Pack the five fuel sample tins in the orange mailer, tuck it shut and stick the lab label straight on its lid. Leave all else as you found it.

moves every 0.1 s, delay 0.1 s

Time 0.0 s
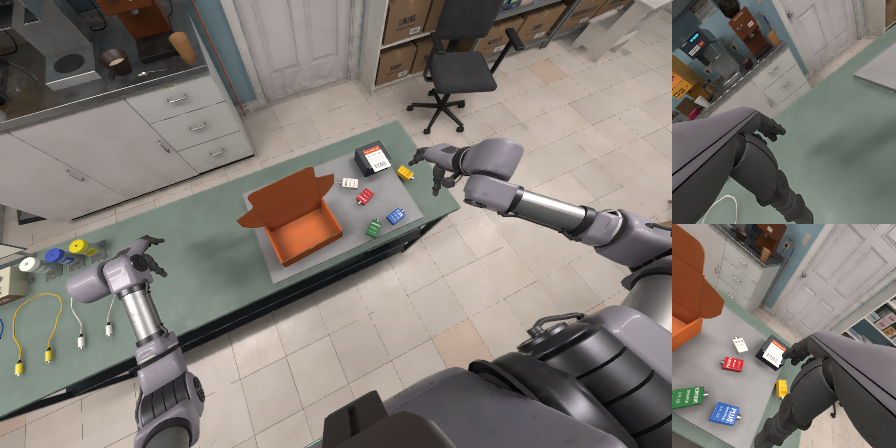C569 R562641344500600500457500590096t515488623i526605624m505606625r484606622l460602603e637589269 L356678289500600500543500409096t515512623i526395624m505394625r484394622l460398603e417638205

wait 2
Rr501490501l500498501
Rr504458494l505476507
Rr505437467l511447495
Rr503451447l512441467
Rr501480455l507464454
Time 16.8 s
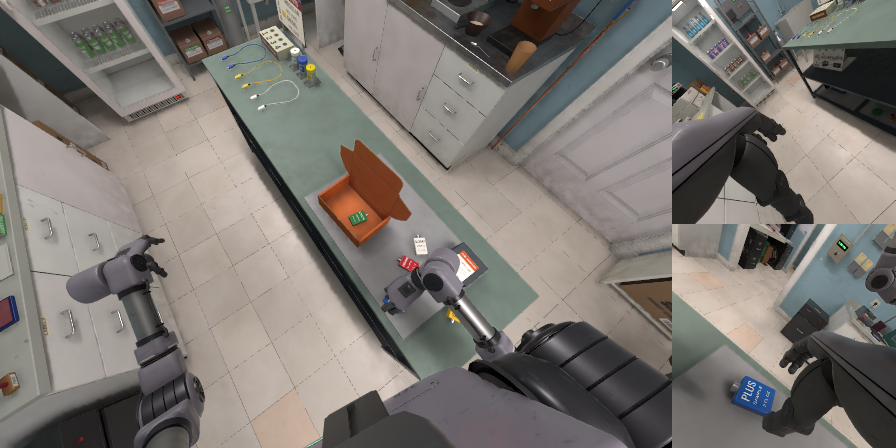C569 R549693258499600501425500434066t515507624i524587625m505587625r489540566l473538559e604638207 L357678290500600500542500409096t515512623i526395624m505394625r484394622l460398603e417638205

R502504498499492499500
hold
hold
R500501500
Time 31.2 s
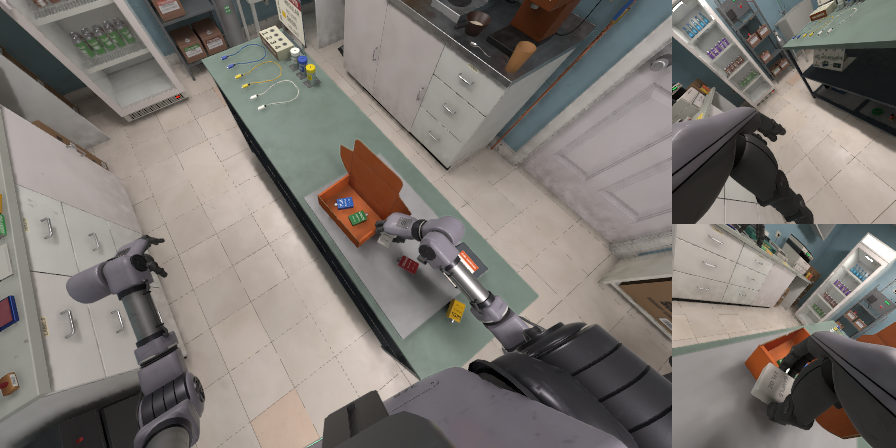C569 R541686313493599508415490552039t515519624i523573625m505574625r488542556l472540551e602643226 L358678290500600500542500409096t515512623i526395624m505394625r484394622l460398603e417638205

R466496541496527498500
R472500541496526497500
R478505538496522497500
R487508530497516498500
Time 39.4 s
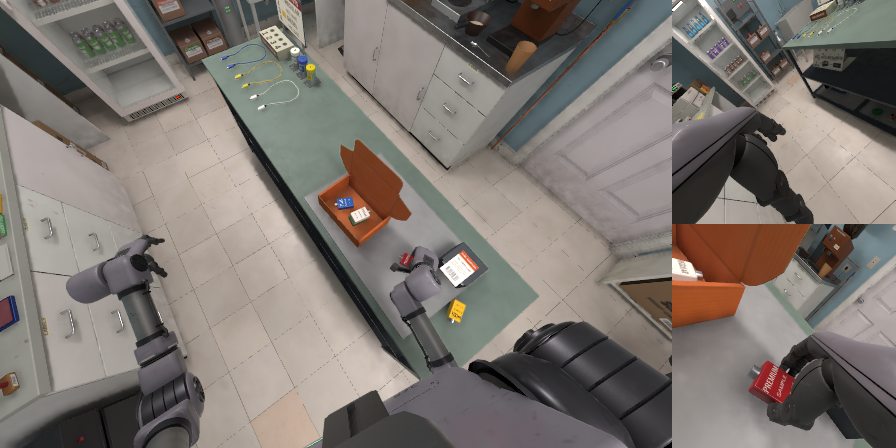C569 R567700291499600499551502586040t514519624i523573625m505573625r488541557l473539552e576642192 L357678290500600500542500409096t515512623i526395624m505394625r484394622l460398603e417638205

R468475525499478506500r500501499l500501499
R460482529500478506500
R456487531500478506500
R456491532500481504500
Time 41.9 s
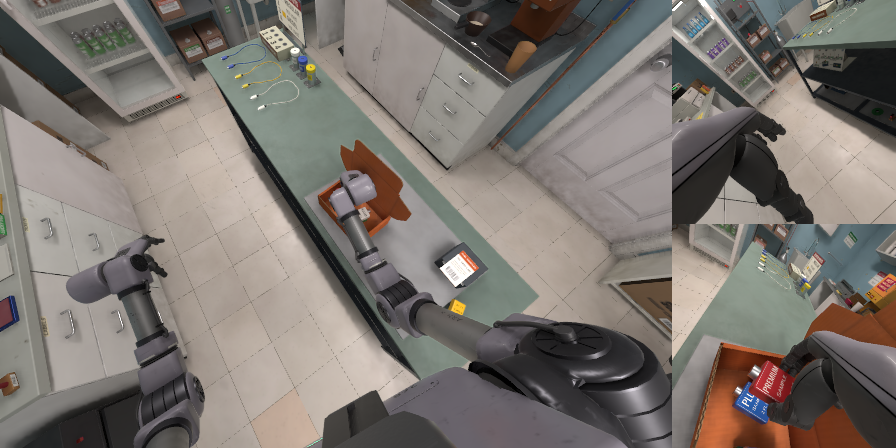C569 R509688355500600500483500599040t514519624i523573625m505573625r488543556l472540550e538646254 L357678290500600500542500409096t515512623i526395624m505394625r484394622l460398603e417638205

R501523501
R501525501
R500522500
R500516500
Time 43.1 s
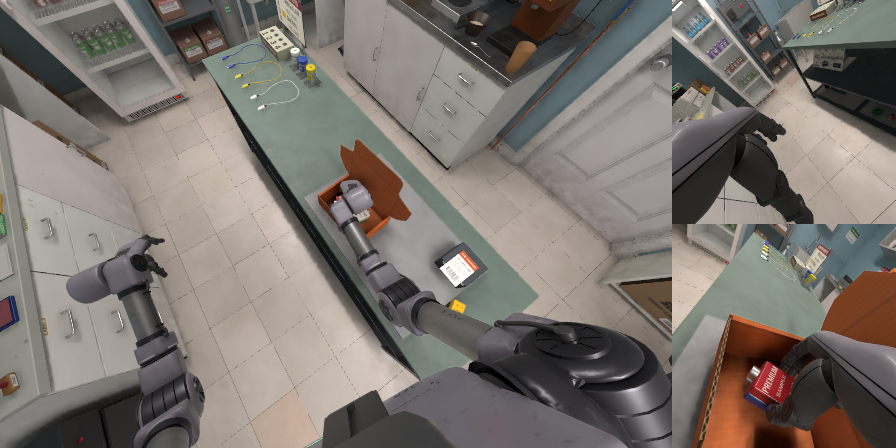C569 R509704355500600500484500599043t515517624i523575625m505575625r488543556l472540550e539646255 L357678290500600500542500409096t515512623i526395624m505394625r484394622l460398603e417638205

Rt500494500i501506500m500507500r500499503l500499503
Ri501506500r500498506l500499504
Rr500498506l500499505
Rt500499500r500499506l500499505
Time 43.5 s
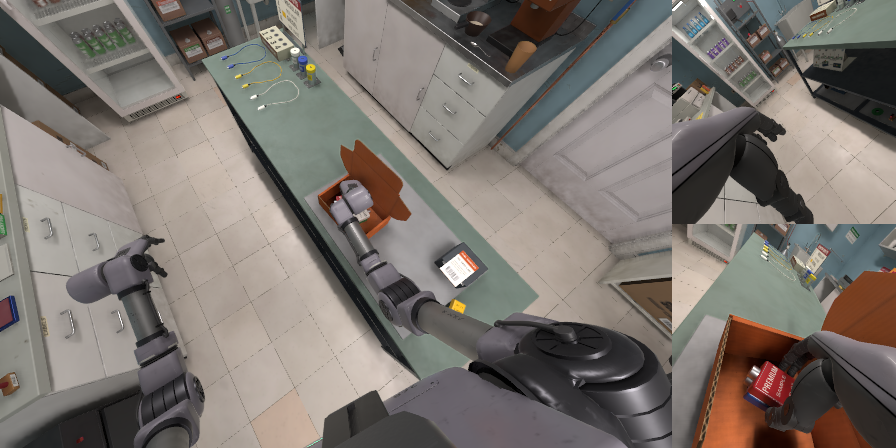C569 R509704356500600500484500599054t515512624i524580625m505581625r488541559l473539553e539646255 L357678290500600500542500409096t515512623i526395624m505394625r484394622l460398603e417638205

Rl500499504
Rr500500503l500499503
hold
hold
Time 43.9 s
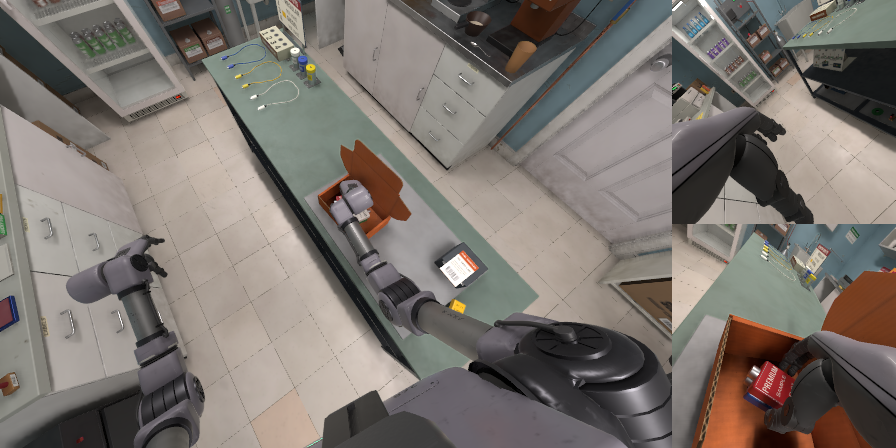C569 R509704356500600500484500599056t515511624i524582625m505582625r489540566l473538559e539646255 L357678290500600500542500409096t515512623i526395624m505394625r484394622l460398603e417638205

R500496500
R500490499t500499500i500502500m500502500
R501481498t500495500i501505500m500505500
R502474496499500501500
R507471488497501501500
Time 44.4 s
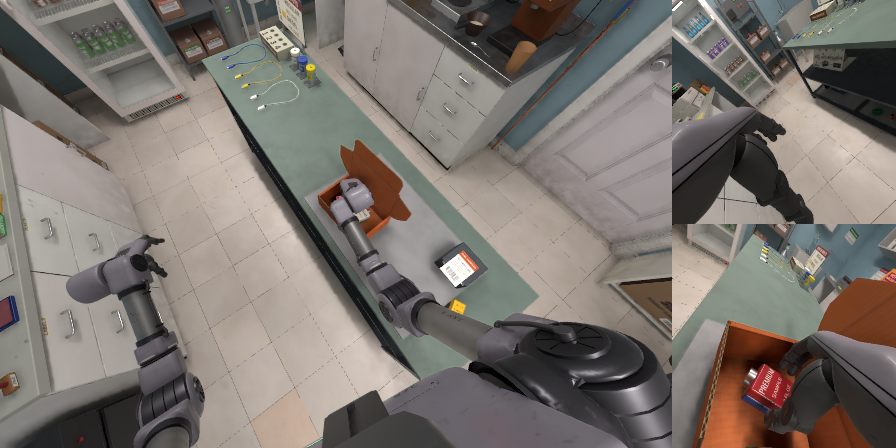C569 R509699355500600500484500599060t514509624i524584625m505584625r489540566l473538559e539647254 L357678290500600500542500409096t515512623i526395624m505394625r484394622l460398603e417638205

R512474478496503501500
R519481466494505502500i500501500
R524488458492507502500
R529493454491509502500
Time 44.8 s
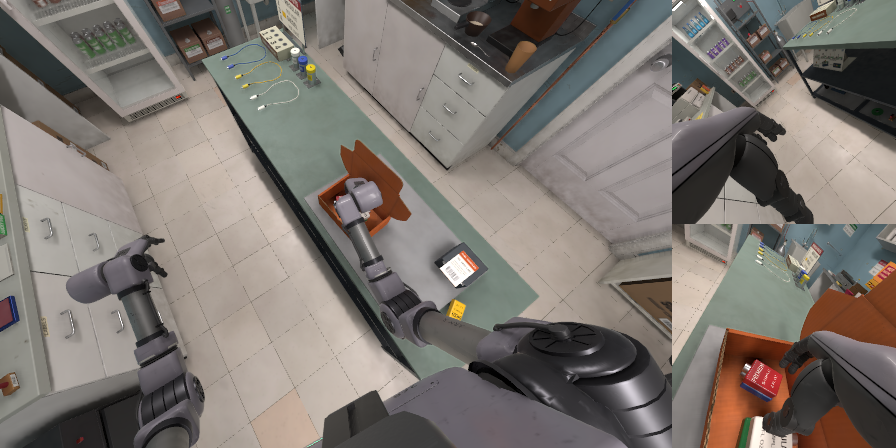C569 R514688346498600495488505599066t514506624i524587625m505587625r489540566l473538559e541649247 L357678290500600500542500409096t515512623i526395624m505394625r484394622l460398603e417638205

R531495452491511501500
R533496453492513501500
R536497454492515500500
R539498456492517499500
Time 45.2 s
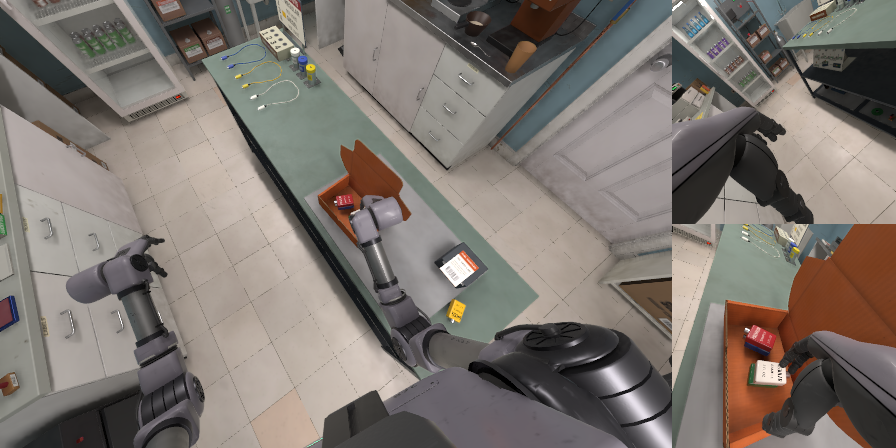C569 R529685323493598483506517598066t514506624i524587625m505587625r489540566l473538559e550652228 L357678290500600500542500409096t515512623i526395624m505394625r484394622l460398603e417638205

R540499458493518499500
R540500459495520498500
R542500460495522497500
R543500462496524497500
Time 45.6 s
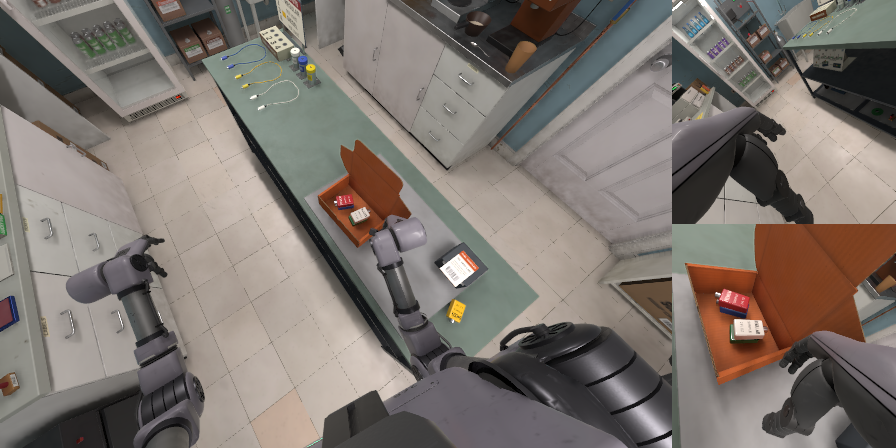C569 R544685306489597478530524592066t514506624i524587625m505587625r489540566l473538559e558651217 L357678290500600500542500409096t515512623i526395624m505394625r484394622l460398603e417638205

R546500463497525496500
R546501462498527495500
R546501462499528495500
R545500463501528495500
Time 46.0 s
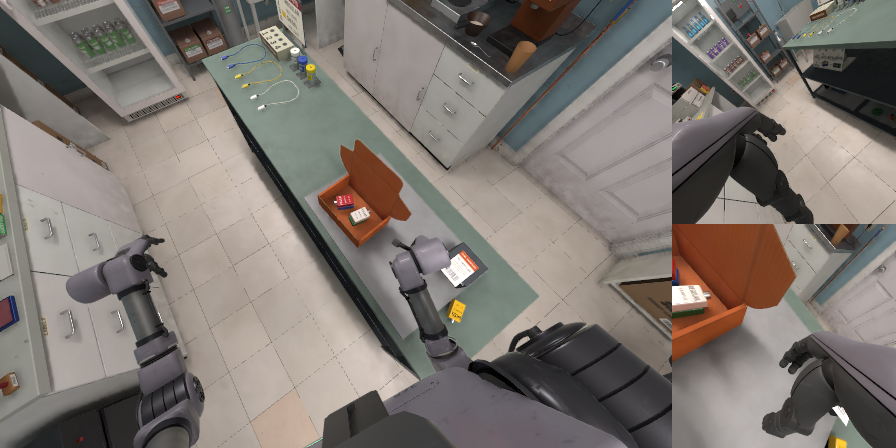C569 R563684290485597479563525573066t514506624i524587625m505587625r489540566l473538559e574647204 L358678290500600500542500409096t515512623i526395624m505394625r484394622l460398603e417638205

R545500463502529495500
R543501462502531495500
R540502463503531496500
R537504464504531496500
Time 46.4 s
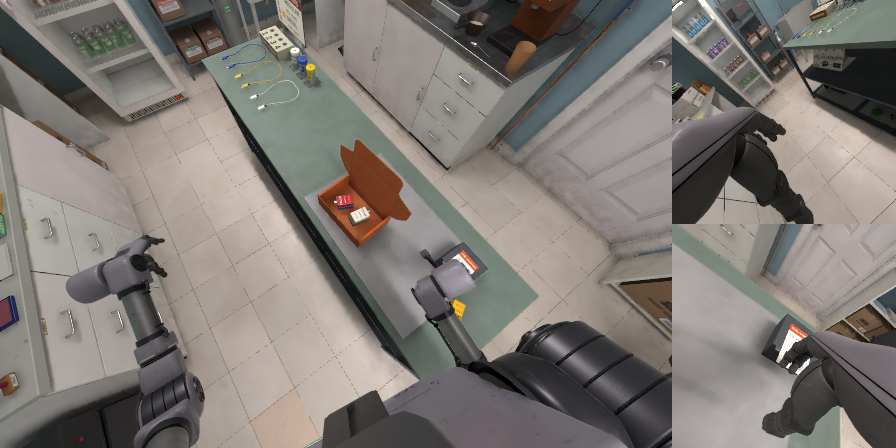C569 R582685274485598488590519540066t514506624i524587625m505587625r489540566l473538559e593636192 L357678290500600500542500409096t515512623i526395624m505394625r484394622l460398603e417638205

R534506465505531496500
R529510468505530497500
R526513472505530498500
R521515477506529499500
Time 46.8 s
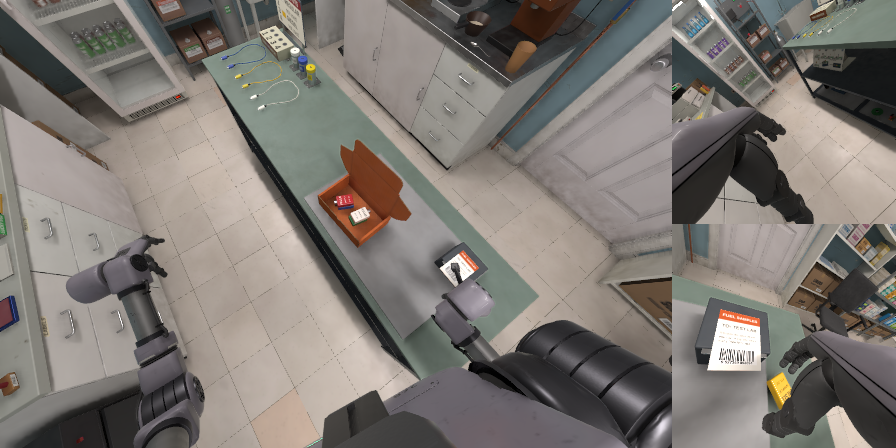C569 R597687259487599502599513496066t514506624i524587625m505587625r489540566l473538559e609622185 L357678290500600500542500409096t515512623i526395624m505394625r484394622l460398603e417638205

R516517481506526500500
R511515487504520500500
R507511492503514500500
R503505497501507500500
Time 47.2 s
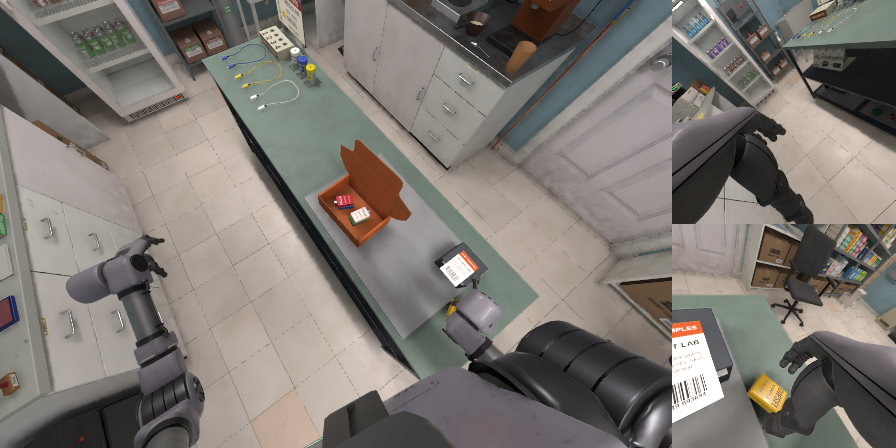C569 R605694251491599515591514461066t514506624i524587625m505587625r489540566l473538559e615615184 L357678290500600500542500409096t515512623i526395624m505394625r484394622l460398603e417638205

R501502499
hold
hold
hold
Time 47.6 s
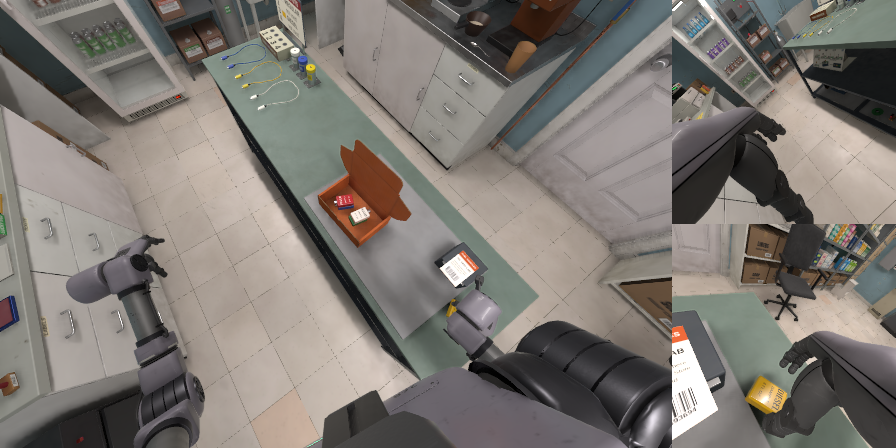C569 R606696251492598516588515455066t514506624i524587625m505587625r489540566l473538559e616615185 L357678290500600500542500409096t515512623i526395624m505394625r484394622l460398603e417638205

R499503500500501500500
R499507500
R500513499
R500518498500501500500
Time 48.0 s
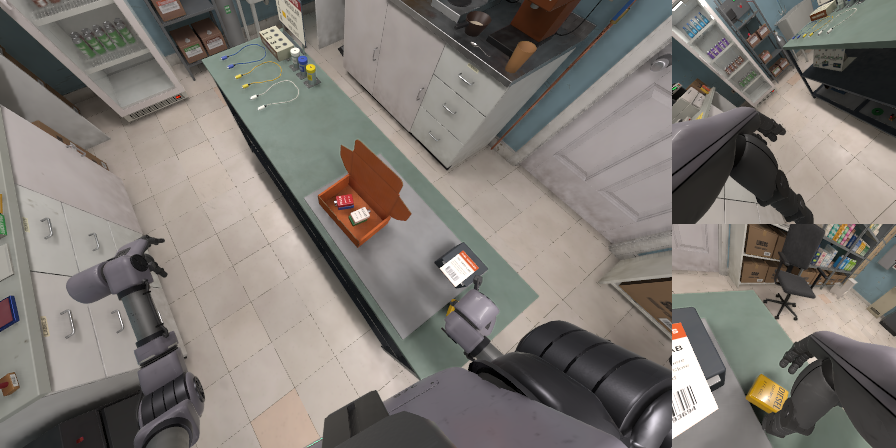C569 R605698251492598516588515454066t514506624i524587625m505587625r489540566l473538559e614616185 L357678290500600500542500409096t515512623i526395624m505394625r484394622l460398603e417638205

R500522498
R499522499501501501500t501502500i500498500m500498500
R500518500t501506500i500495500m500495500
R501512500500500500500t500509500i499492500m500492500
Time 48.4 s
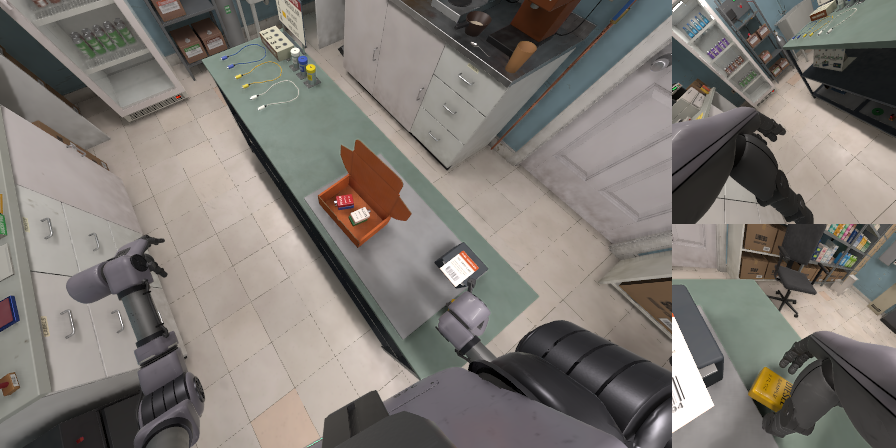C569 R605707250491598517587516453064t515507624i524586625m505586625r489540566l473538559e610621184 L357678290500600500542500409096t515512623i526395624m505394625r484394622l460398603e417638205

R500507500t500511500i499490500m500490500
R500504500t500511500i499489500m500489500
Rt500501500i500499500m500499500
Rt501507499i500497499m500497499r500500499l500500499
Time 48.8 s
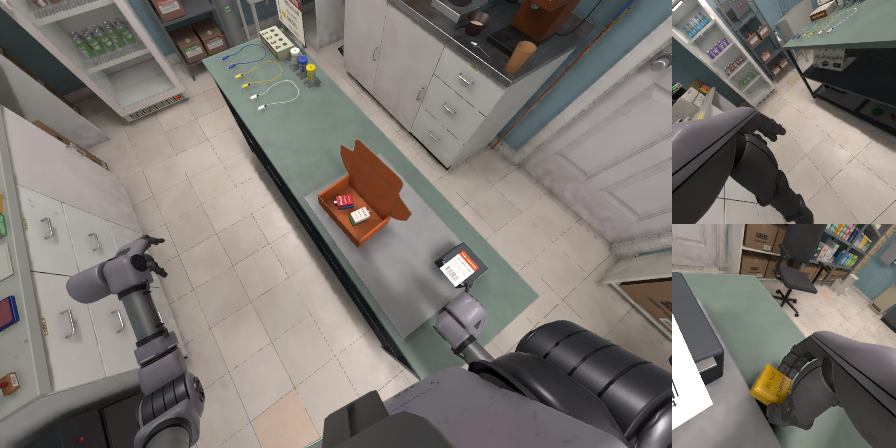C569 R605710250492598517587515453042t515518624i523575626m505575626r489540566l473538559e608623184 L357678290500600500542500409096t515512623i526395624m505394625r484394622l460398603e417638205

Rt501515497i500494499m500494498r500500497l500500497
Rt501519496i499491498m500490497
Ri499491499r500500497l500500498
Rt501518496i499489498m500489497r500500497l500500498
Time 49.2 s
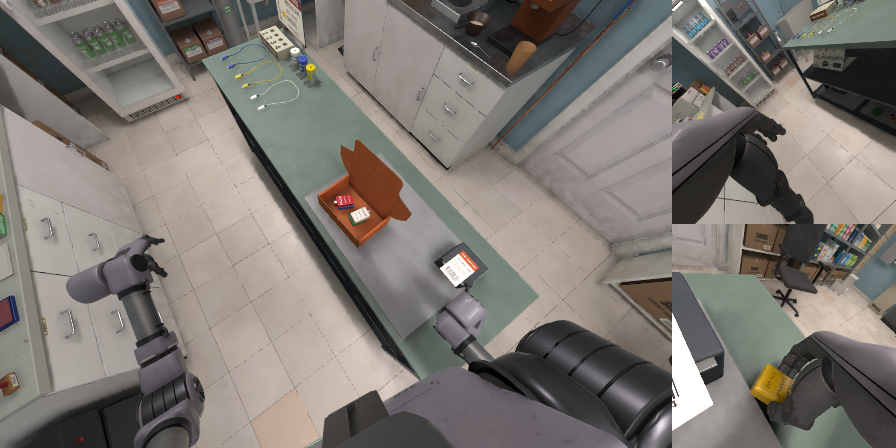C569 R605710250492598517587515453040t515520624i523575625m505575625r489540563l473538556e608623185 L357678290500600500542500409096t515512623i526395624m505394625r484394622l460398603e417638205

Rt502518496l500500498
Rr500500497l500500498
R500499500t502519496l500501498
R500496500r500501497l500501498
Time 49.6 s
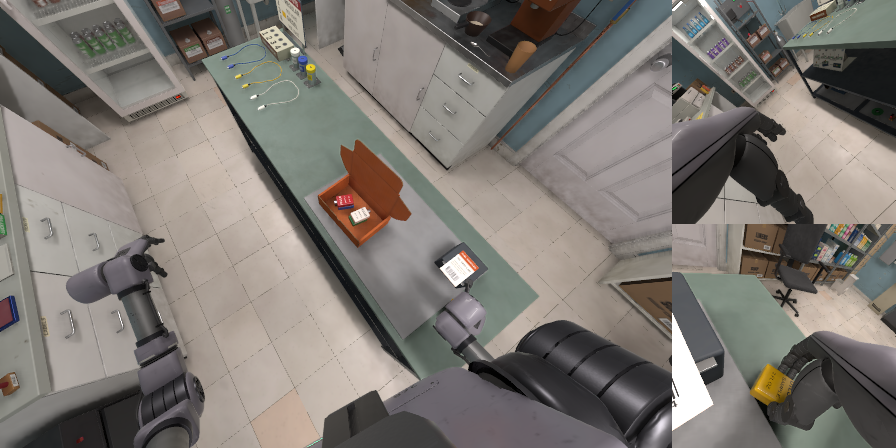C569 R605710250492598517587515453040t515520624i523574625m505574625r489540559l473538554e608623185 L357678290500600500542500409096t515512623i526395624m505394625r484394622l460398603e417638205

R500491500
R500482500500499499500
R498473501501497499500r500501499l500501499
R493466505501491499500
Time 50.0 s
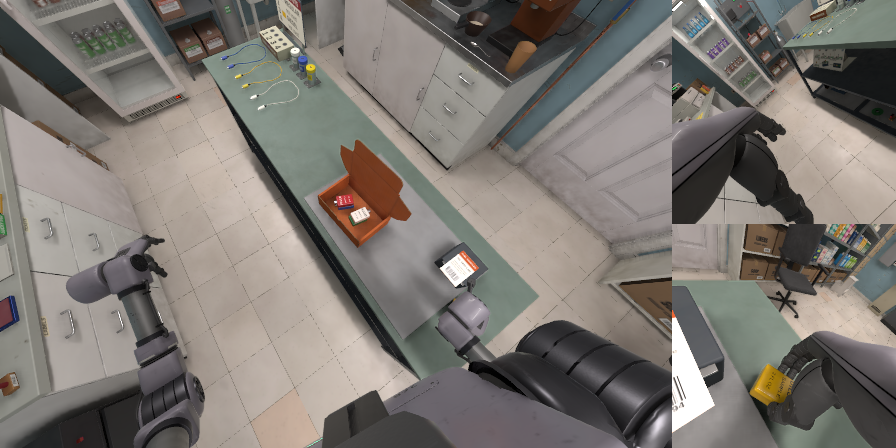C569 R605704250492598517588515454040t515520624i523574625m505574625r488541557l473539552e609621184 L357678290500600500542500409096t515512623i526395624m505394625r484394622l460398603e417638205

R488464509502485498500
R482467516503478497500
R477472522503473496500
R473478529503470496500
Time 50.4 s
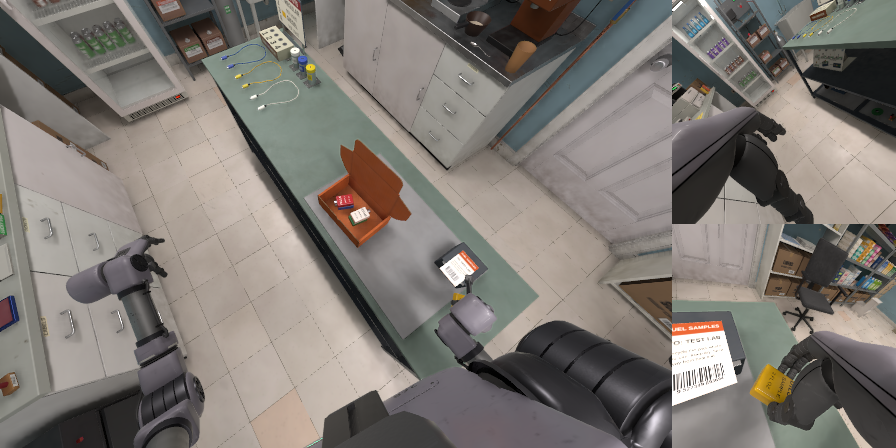C569 R599689255491598517597513479040t515520624i523574625m505574625r488542556l472539551e606618179 L357678290500600500542500409096t515512623i526395624m505394625r484394622l460398603e417638205

R471484533503469497500
R470490536503469498500
R468493538503469498500
R466495539503469498500
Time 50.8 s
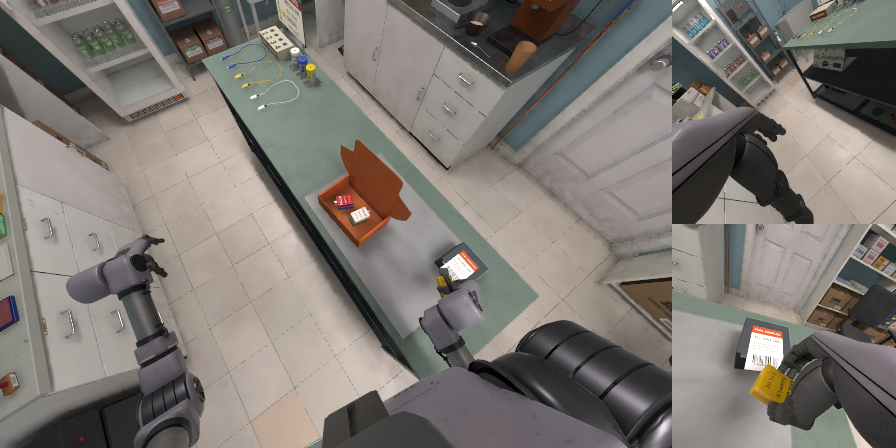C569 R586683270487598516596508525040t515520624i523574625m505574625r488542556l472539551e591626177 L357678290500600500542500409096t515512623i526395624m505394625r484394622l460398603e417638205

R463497540503468498500
R461498540503468498500
R459498540502468497500
R458499539502469497500
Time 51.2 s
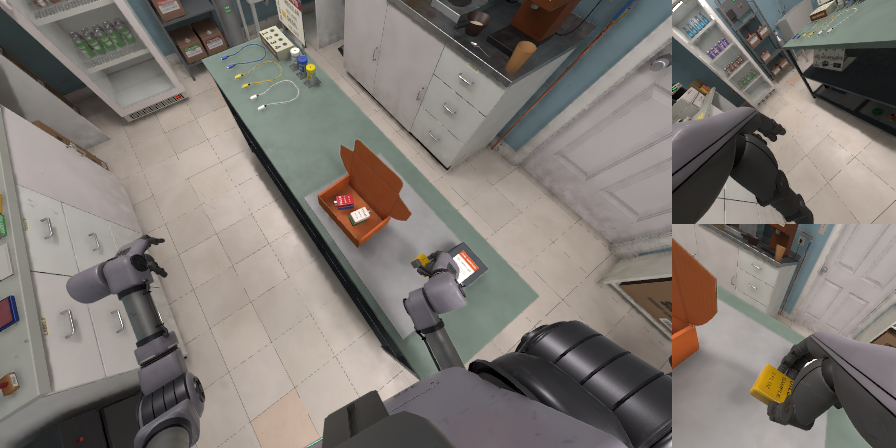C569 R570681287485598513574503567040t515520624i523574625m505574625r488542556l472539551e579636183 L357678290500600500542500409096t515512623i526395624m505394625r484394622l460398603e417638205

R457499539503469497500
R456499539502469497500
R456499538502469496500
R455500540502468495500
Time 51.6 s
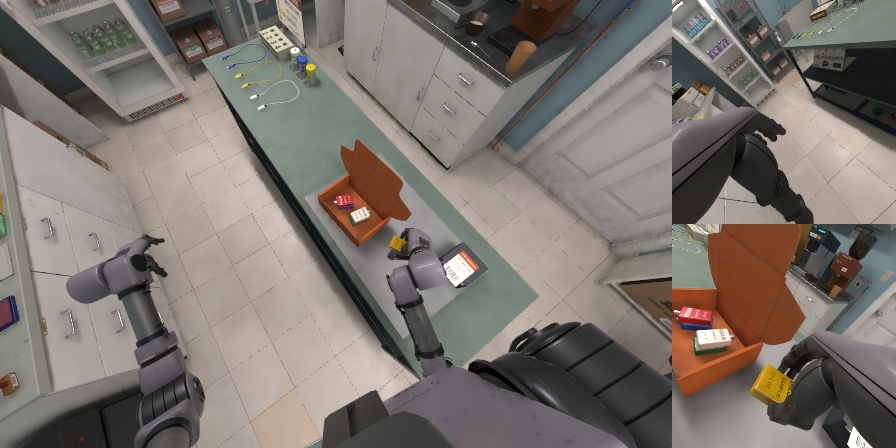C569 R552681304486599508537498593040t515520624i523574625m505574625r488542556l472539551e567645195 L357678290500600500542500409096t515512623i526395624m505394625r484394622l460398603e417638205

R456501540501469495500
R459503543500470494500
R463505544500472494500
R468508544499474494500
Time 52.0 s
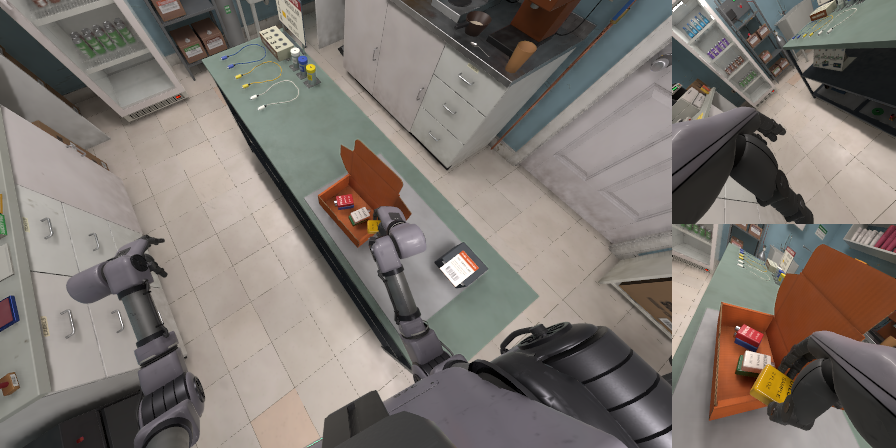C569 R534682321492600504492495600040t515520624i523574625m505574625r488542556l472539551e557651215 L357678290500600500542500409096t515512623i526395624m505394625r484394622l460398603e418638205

R474510541498477494500
R482509533499482496500
R489506523499488498500
R495504511499494499500
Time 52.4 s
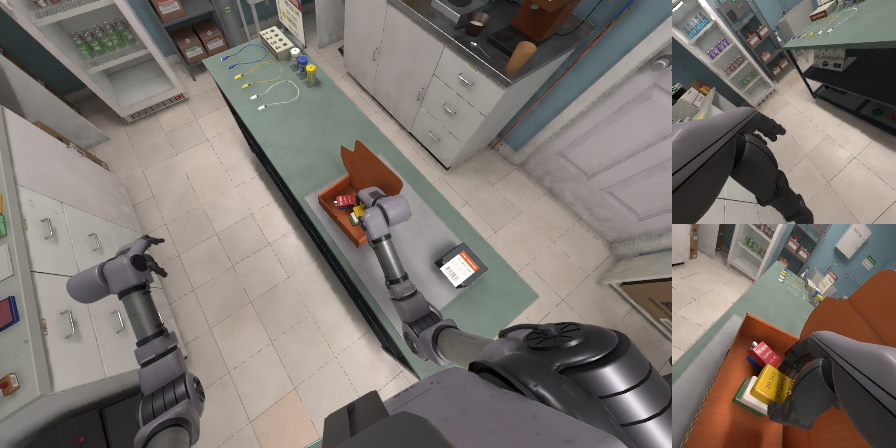C569 R524686337499600501462499592040t515520624i523574625m505574625r488542556l472539551e554652237 L357678290500600500542500409096t515512623i526395624m505394625r484394622l460398603e418638205

hold
hold
hold
hold
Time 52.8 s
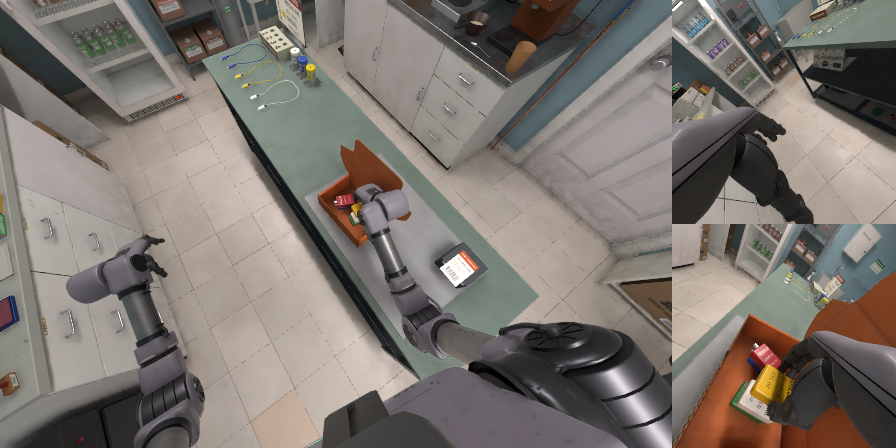C569 R523686339500600500458500591040t515520624i523574625m505574625r488542556l472539551e554652241 L357678290500600500542500409096t515512623i526395624m505394625r484394622l460398603e417638205

R500504500
R500508500
R500513500
R500517500
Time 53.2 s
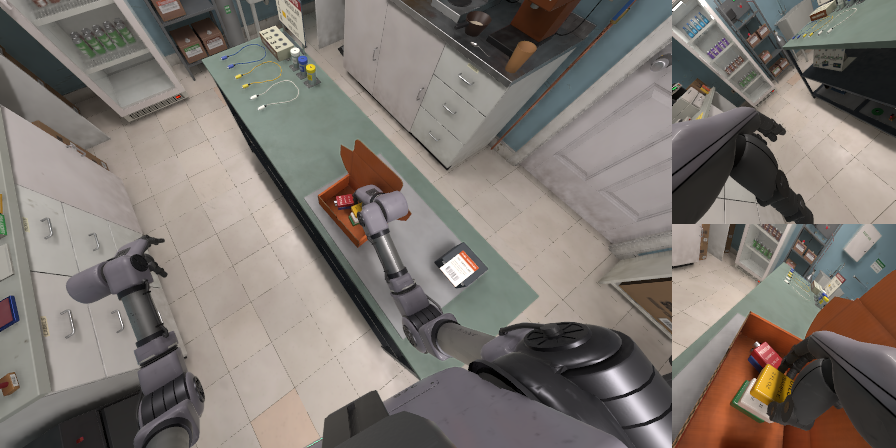C569 R523689339500600500459500591040t515520624i523574625m505574625r488542556l472539551e554652241 L357678290500600500542500409096t515512623i526395624m505394625r484394622l460398603e417638205

R500519500
R500518500
R500513500
R500508499t502515497i499492499m500493498r500501499l500501499
